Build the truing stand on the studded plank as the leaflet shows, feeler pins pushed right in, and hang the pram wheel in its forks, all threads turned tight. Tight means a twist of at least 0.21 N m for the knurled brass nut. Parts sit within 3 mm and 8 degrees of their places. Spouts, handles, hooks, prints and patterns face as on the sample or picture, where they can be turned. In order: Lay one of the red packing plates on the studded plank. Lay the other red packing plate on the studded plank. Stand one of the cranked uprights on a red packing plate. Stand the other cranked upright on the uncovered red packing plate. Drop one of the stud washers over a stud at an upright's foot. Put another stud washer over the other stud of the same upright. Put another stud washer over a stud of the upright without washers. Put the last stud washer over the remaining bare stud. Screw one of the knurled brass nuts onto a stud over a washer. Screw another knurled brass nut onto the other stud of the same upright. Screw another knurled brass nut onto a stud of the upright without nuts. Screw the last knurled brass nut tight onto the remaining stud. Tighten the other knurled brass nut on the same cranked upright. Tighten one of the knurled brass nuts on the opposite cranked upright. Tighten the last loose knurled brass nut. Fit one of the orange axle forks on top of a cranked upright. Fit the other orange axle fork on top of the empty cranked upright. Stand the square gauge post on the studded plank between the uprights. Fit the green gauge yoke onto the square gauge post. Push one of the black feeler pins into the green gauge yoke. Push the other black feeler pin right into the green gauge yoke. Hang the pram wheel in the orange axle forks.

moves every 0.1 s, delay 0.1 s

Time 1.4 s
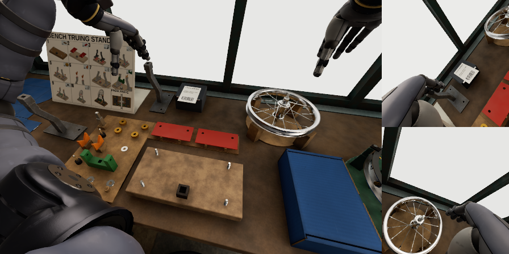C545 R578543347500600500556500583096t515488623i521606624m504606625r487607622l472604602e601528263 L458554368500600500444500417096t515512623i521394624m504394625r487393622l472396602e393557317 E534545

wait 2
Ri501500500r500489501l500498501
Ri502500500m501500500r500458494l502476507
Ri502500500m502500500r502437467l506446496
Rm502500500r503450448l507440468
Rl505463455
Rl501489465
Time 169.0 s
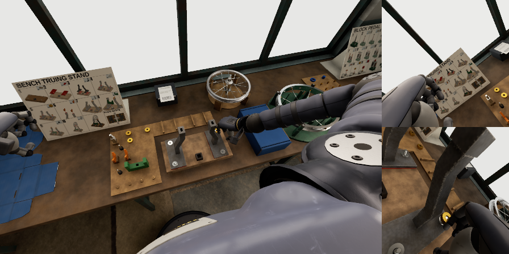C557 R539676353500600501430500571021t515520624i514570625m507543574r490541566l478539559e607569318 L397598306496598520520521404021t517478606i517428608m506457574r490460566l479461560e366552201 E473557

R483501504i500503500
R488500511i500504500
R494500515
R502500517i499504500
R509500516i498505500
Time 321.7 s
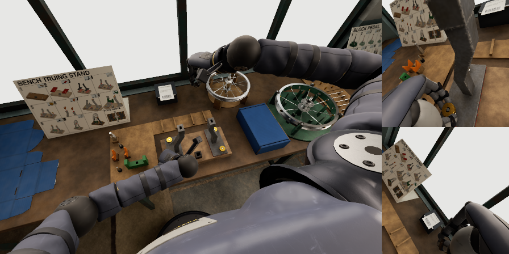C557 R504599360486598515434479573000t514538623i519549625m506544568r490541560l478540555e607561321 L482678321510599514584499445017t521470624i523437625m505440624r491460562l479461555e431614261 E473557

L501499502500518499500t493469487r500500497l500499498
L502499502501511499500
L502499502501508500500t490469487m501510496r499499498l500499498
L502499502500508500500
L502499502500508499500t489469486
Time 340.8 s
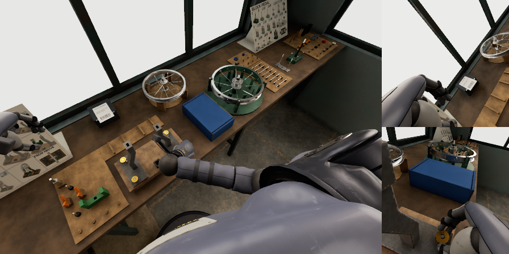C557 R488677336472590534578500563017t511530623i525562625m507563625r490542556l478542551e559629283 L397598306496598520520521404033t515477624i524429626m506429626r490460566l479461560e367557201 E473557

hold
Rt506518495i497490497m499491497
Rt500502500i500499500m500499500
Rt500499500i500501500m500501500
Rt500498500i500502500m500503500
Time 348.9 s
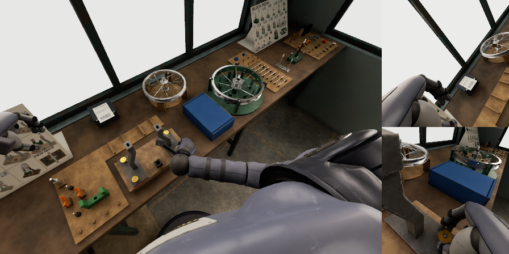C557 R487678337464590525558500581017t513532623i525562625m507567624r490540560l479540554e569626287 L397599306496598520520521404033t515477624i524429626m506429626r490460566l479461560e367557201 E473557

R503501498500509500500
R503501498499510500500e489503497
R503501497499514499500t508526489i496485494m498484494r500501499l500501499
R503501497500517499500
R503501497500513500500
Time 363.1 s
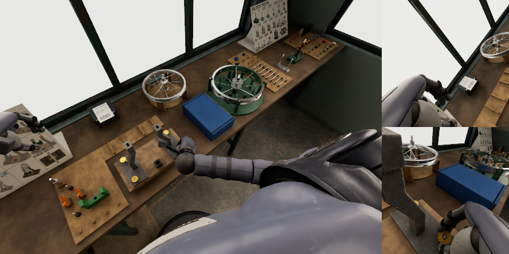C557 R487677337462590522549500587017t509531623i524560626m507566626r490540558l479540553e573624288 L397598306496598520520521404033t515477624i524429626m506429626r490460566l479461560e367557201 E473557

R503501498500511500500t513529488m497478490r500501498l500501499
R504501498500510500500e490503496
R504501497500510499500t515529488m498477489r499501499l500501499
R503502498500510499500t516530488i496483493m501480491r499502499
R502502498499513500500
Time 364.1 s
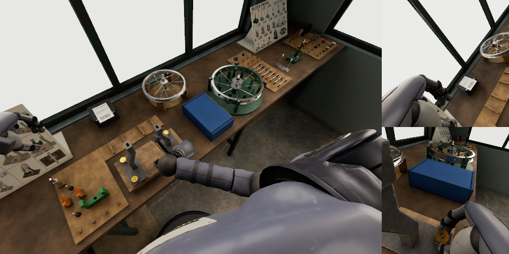C557 R488678336473590534578499562017t510531623i525562626m508564625r490543556l478542551e557630281 L397599306496598520520521404033t515477624i524429626m506429626r490460566l479461560e367557201 E473557

Rt515529489i496479492
Rt509515496i498490497m499492497
R499500500t499500500i499500500m501501500
Rt499499500i499501500m501502501
Rt500497500i499502500m501503500
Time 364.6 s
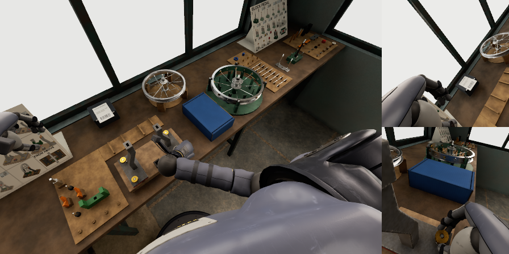C557 R488677336473590534578499562020t510530623i525564627m508565625r490543556l478542551e557630281 L397598306496598520520521404033t515477624i524429626m506429626r490460566l479461560e367557201 E473557

Rt501496500i500503500m501503500
Rt502493500i500509499m500507500r500498502l500499502
Rt503495501i500507499m499506500r500499504l500499503
Rt504497501i499503499m498504500r500497504l501498506
Rr500499506l501499504
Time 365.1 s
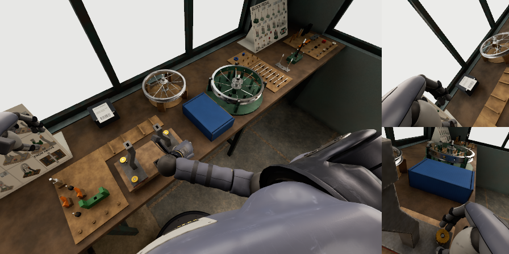C557 R488678336473590535579499562034t512523624i524573626m508572625r490542559l478541553e557630281 L397598306496598520520521404033t515477624i524429626m506429626r490460566l479461560e367557201 E473557

Rt502500500r500500504l500500503
Ri500499500m500498500r500500504l500500502
Rm500498500
Rr500500502l501500501
Rl501500501
Rm500498500r500500501
hold
Rl500499501
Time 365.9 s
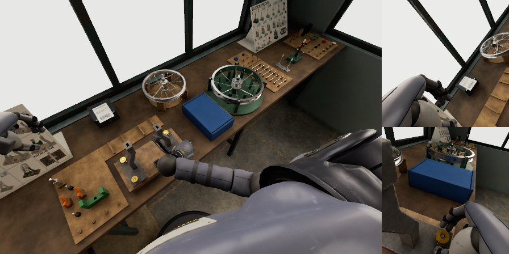C557 R488678336473590535579499562034t514523624i524571626m507572626r490540566l479540559e557630281 L397598306496598520520521404033t515477624i524429626m506429626r490460566l479461560e367557201 E473557

R500492500500499499500m499497499
R500479501500496498500e505498508
R499470503501489497500m500499500e512495514
R499468505502481494500m500501500e519492520
R498470507503475492500
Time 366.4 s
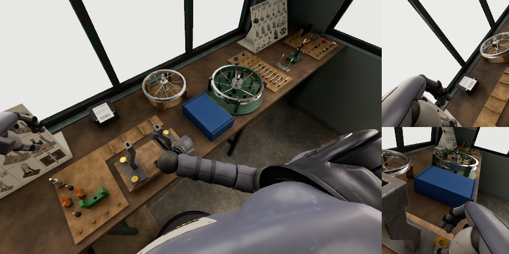C557 R487668337473591532571496570033t514523624i524571626m506570625r490540566l478539560e560629284 L397598306496598520520521404033t515477624i524429626m506429626r490460566l479461560e367557201 E473557

R497473510503473492500m500501500
R495477511503473492500
R494480513503474492500
R494483515502474492500e518481529
R494485516502474492500e518478530
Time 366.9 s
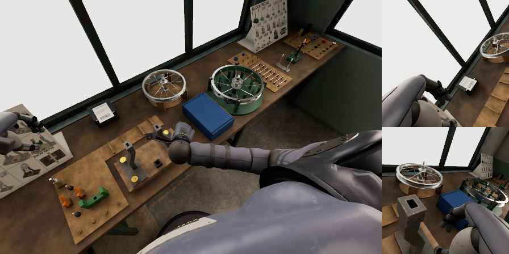C557 R485656342474593524529484594033t514523624i524571626m506571625r490540566l478539560e570622296 L397598306496598520520521404033t515477624i524429626m506429626r490460566l479461560e367557201 E473557

R493487516503473493500e517477527
R493489516503473493500e515477525
R493490517502474492500e513476525
R493491517502474492500e511475524
R492492517503474492500e509475523
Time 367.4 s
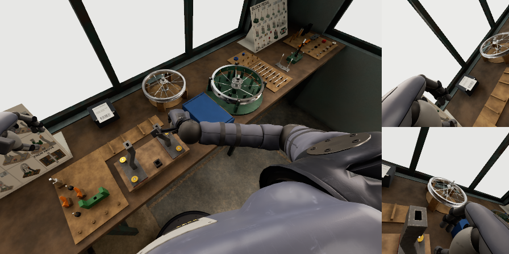C557 R481649351478596516478479595033t514523624i524571626m506571625r490540566l478539560e578610311 L397598306496598520520521404033t515477624i524429626m506429626r490460566l479461560e367557201 E473557

R492494517503473492500
R491494517502473492500
R491495517502474492500
R490496516502474493500
R489498515501473495500
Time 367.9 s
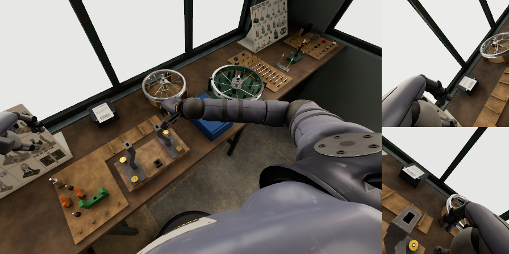C557 R477647360486598512433482572033t514523624i524571626m506571625r490540566l478539560e580597323 L397598306496598520520521404033t515477624i524429626m506429626r490460566l479461560e367557201 E473557

R489504510500472496500
R490510503499472496500
R492515497499472496500e486478517
R494517493499473496500e485480515
R496519493500473496500
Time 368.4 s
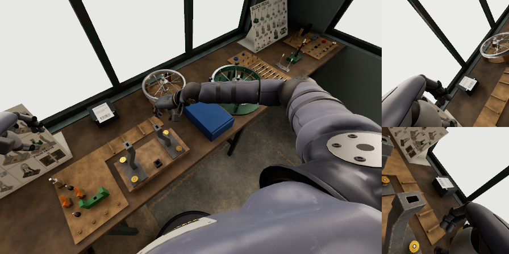C557 R472651362490599505405489530033t514523624i524571626m506571625r490540566l478539560e575585333 L397598306496598520520521404033t515477624i524429626m506429626r490460566l479461560e367557201 E473557

R497521494500472496500
R497523495499472496500
R497524495499472496500
R497527496499472497500
R498530497499472497500
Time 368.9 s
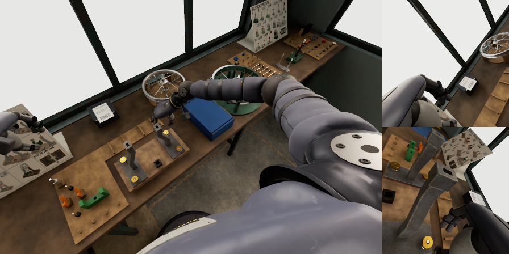C557 R470663359496600501402496481033t514523624i524571626m506571625r490540566l478539560e563585336 L397598306496598520520521404033t515477624i524429626m506429626r490460566l479461560e367557201 E473557

R499532497499477497500
R499531499500485498500
R500523500501492499500
R501510500
hold
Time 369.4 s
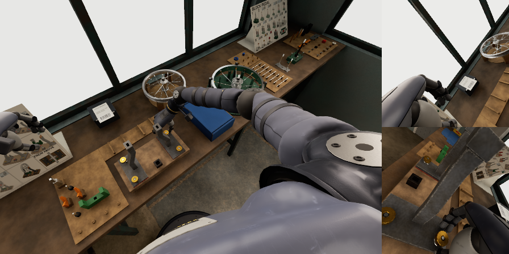C557 R470678358499600499412499452033t514523624i524571626m506571625r490540566l478539560e547594332 L397598306496598520520521404033t515477624i524429626m506429626r490460566l479461560e367557201 E473557

hold
hold
hold
hold
R500500501
hold
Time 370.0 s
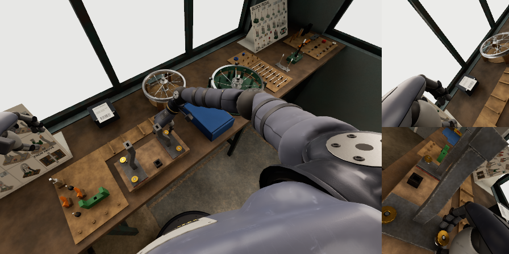C557 R470678358500600500412499453033t514523624i524571626m506571625r490540566l478539560e547594332 L397598306496598520520521404033t515477624i524429626m506429626r490460566l479461560e367557201 E473557

hold
Ri500498500
Rt501505500i500494500m500495500
R500499500500500499500
Ri500494500m500495500
Rt500499500i500494500m500495500
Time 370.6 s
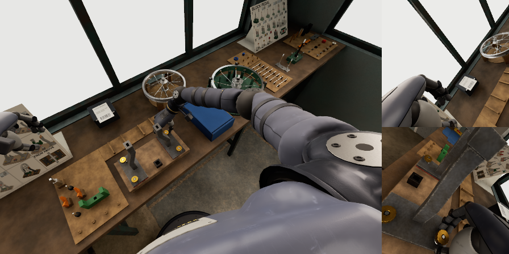C557 R470677359500600500412500453025t515526624i524566626m506566625r490540566l478539560e547594332 L397598306496598520520521404033t515477624i524429626m506429626r490460566l479461560e367557201 E473557

Ri500494500m500495500
R500500499500501500500i500499499m500495500
R501500500500507500500t500501500i500497499m501500500
R501500500500514500500t501515497i499492498m500496498r500500499l501500499e515497502
R501500500500518500500t502524493i498486496m499490495r500500497l501500497
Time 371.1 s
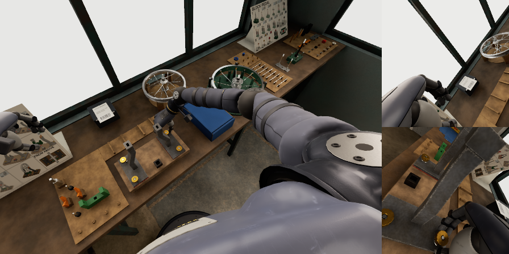C557 R470677359500600499409500459023t515525624i524562626m507563626r490540566l478539560e548594332 L397598306496598520520521404033t515477624i524429626m506429626r490460566l479461560e367557201 E473557

R501500500500520500500t503528491i497485495m499487494
R500500500500521500500t504527491i497485494r500500497l501500497
R500500501501521500500t505528490i497483494m499485494r500500497l501501497
R501500501501522500500t505530489m499484493
R501500501500522500500t505531488i496483494r500500497l500500498e507487507
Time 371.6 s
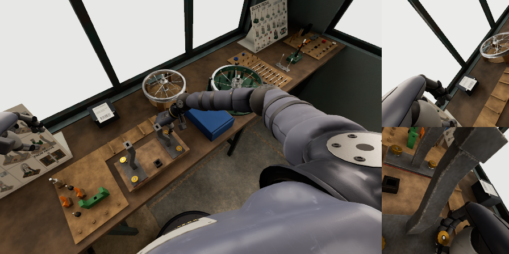C557 R470677359501600500400501495018t514527624i525560626m506562625r490540561l479540555e556592333 L397598306496598520520521404033t515477624i524429626m506429626r490460566l479461560e367557201 E473557

R501500501499521500500t505528490i496484494m500485494l500500498
R501500501500521500500t505531488i496483493m500484493r500501497l500500498
R501500500500520500500t505533487i497481492m499483492l500501498
R501500500500517500500
R501500501500510499500t505530488i497483493m499485492r500501499l500501499
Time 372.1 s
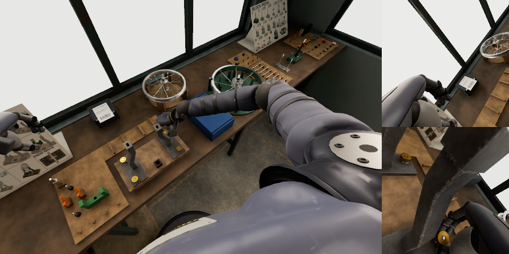C557 R470677358500600500405500531018t514528624i524560626m505562626r490541558l479540552e560588335 L397598306496598520520521404033t515477624i524429626m506429626r490460566l479461560e367557201 E473557

R501500501500504499500t505532487i496482493m500483492l500501499
Rr500501499
Ri497481492r499501499
Rt503525491i498485494m501488494
Rt501509498i499495498m501496498r500500501
Rt499499500i499501500m500501500r501499501
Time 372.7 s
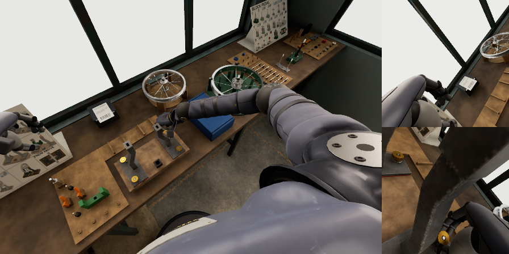C557 R470677358500600500407500537018t516528624i523560626m506562625r490542556l478541551e561591333 L397598306496598520520521404033t515477624i524429626m506429626r490460566l479461560e367557201 E473557

Rt499498500i499502500m499502500
Rt499497500i500502500m499503500
Rt500496500i500503500m499503500
Rt500494500i500509499m500506500r500499502l500499504
Rt500498500i500509499m501505500r499499506l500499503
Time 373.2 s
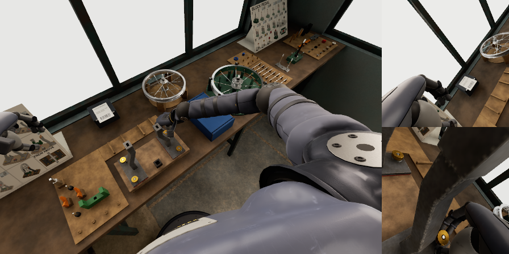C557 R470677359501600500407501537027t515523624i523565626m504566626r491541557l478541551e561591333 L397598306496598520520521404033t515477624i524429626m506429626r490460566l479461560e367557201 E473557

Ri501505500l500498506
Ri501500500m501501500l500500503
Rt500501500r500500502l500500503
Rr500500502
R500500500500499500500r500500502l501500502
R501500500500494500500r500500502
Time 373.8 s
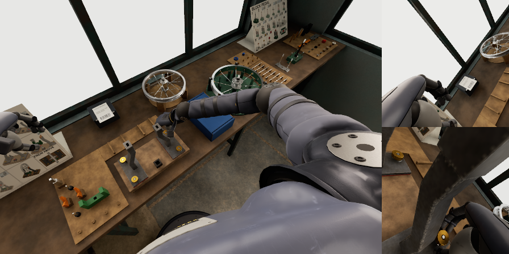C557 R470677359501600500407501537033t515522624i524571625m506570626r490540564l478540558e561591333 L397598306496598520520521404033t515477624i524429626m506429626r490460566l479461560e367557201 E473557

R501500500500489500500
R501500501500485501500l500499501
R501500501500484500500
R501500501500483500500
R500500499500482500500
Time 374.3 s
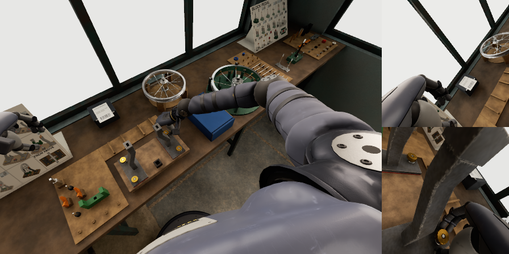C557 R471677359501600500402501518033t515523624i524571625m506570626r490540566l478539559e558586336 L397598306496598520520521404033t515477624i524429626m506429626r490460566l479461560e367557201 E473557

R500500499500481500500
R500500499500481500500
R500500500500481501500
R500500500500481500500
R500500500500482500500e486503499
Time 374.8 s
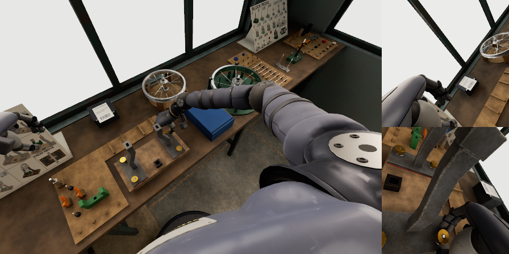C557 R471677359500600500401500484033t515523624i524571625m506570626r490540566l478539560e555590334 L397598306496598520520521404033t515477624i524429626m506429626r490460566l479461560e367557201 E473557

R500500500500483500500
R500500500500484500500
R500500500500486500500
R500500500500491500500
hold
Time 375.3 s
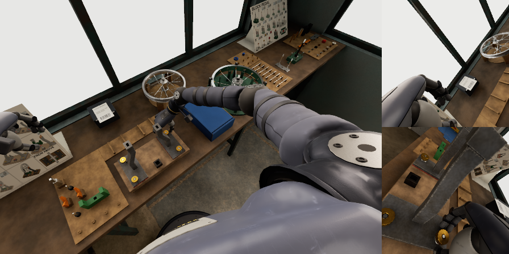C557 R471677359500600500411500455033t515523624i524571625m506570626r490540566l478539560e547592333 L397598306496598520520521404033t515477624i524429626m506429626r490460566l479461560e367557201 E473557

hold
hold
R500499500t500505500i500495500m500494500
R499499499501500500500
Rt500505500i500495500m500494500
Rt500501500i500495500m500494500
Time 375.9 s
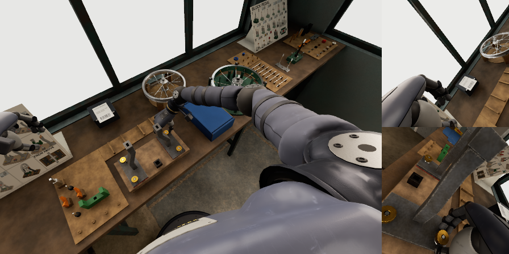C557 R470677359500600500412500453025t515526624i524567625m506565626r490540566l478539560e547592333 L397598306496598520520521404033t515477624i524429626m506429626r490460566l479461560e367557201 E473557

Rt500499500i500495500m500494500
R500500500500501500500i500495500m500499499
R500501500500507500500t501507499i499497499m500496498
R501501500500514500500t502521494i498493497m500491495r500501498l501500498
R501500500500518500500t503527491i498490496m500488495r500500497
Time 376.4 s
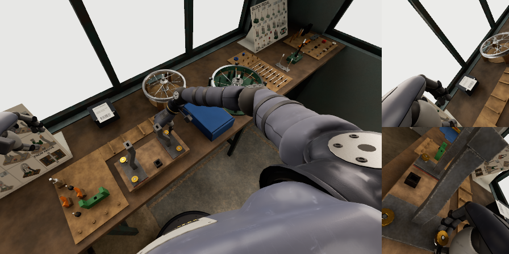C557 R470677359500600500409500459021t515526625i524562625m506562625r490540566l478539560e548592334 L397598306496598520520521404033t515477624i524429626m506429626r490460566l479461560e367557201 E473557

R501500500500519500500m500488495r500500497l501501497e515493504
R500500500500521500500t502524492i498489496m499487494r500500497
R500500500500522500500r500500497l501500498
R500500500500522500500r500500497l500500498
R500500501500522500500
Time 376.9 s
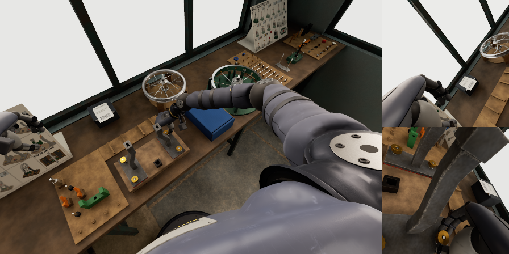C557 R470677358501600500400501495019t514528624i523562625m506562625r490540561l479540556e556589335 L397598306496598520520521404033t515477624i524429626m506429626r490460566l479461560e367557201 E473557

R500500501500521500500t503524492i499490497m500487495r500501497l500500498
R500500500499520500500e504497501
R500500500499519500500r500501497l500501498
R500500500500518500500
R500500500500511500500t505527490i498489496m500485493r500501498l500501498
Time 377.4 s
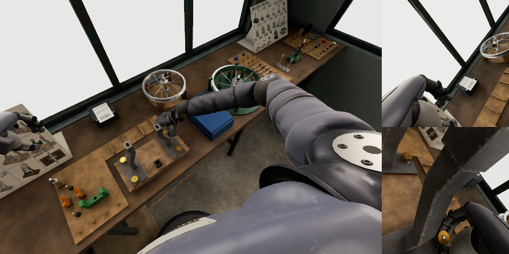C557 R470677358501600500405501530019t513528624i524561625m506563626r490541557l479540553e558586336 L397598306496598520520521404033t515477624i524429626m506429626r490460566l479461560e367557201 E473557

R500500500500505500500t506530488i497488495m499483492l500501499
Rt507533486i497486494m499481491r499501499l500501499
Ri497486495r499502499
Rt505525491i498490496m499486494r500501500
Rt501509498i499497499m499495498
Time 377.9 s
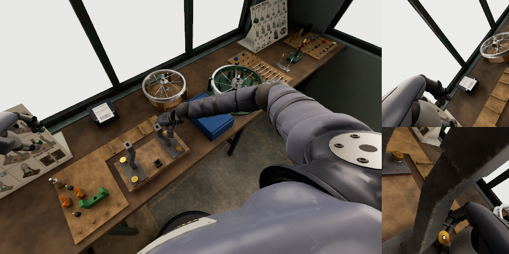C557 R470677358500600500407501537018t514529624i524561625m507563626r490543556l478542551e560589335 L397598306496598520520521404033t515477624i524429626m506429626r490460566l479461560e367557201 E473557

Rt499499500i500501500m499501500r501499500
Rt499498500i500502500m500502500r500499500
Rt500497500i500503500m500503500
Rt500496500i500504500m500504500
Rt501495500i500506500m500506500r500500503l500500503
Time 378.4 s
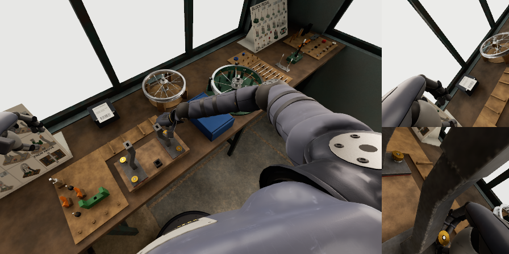C557 R470677358501600500407501537025t513525624i524564625m506566626r490542556l478542551e560589335 L397598306496598520520521404033t515477624i524429626m506429626r490460566l479461560e367557201 E473557

Rt501498500i500505500r500499503l500499504
R500499500t501500500i500504500r500499507l501498506
Rt501501500l501499503
hold
Rr500500502l500500502
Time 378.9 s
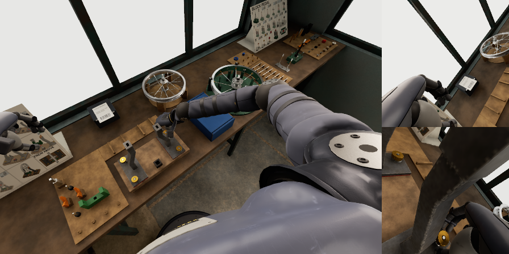C557 R470677358501600500407501537033t514523624i524570625m506571626r490541563l479540557e560589335 L397598306496598520520521404033t515477624i524429626m506429626r490460566l479461560e367557201 E473557

R501500500500499500500r500500502
R501500500500494500500
R500500500500490500500r500500502
R499500501500487500500l500499501
R500500501500486500500
R501499501501485500500
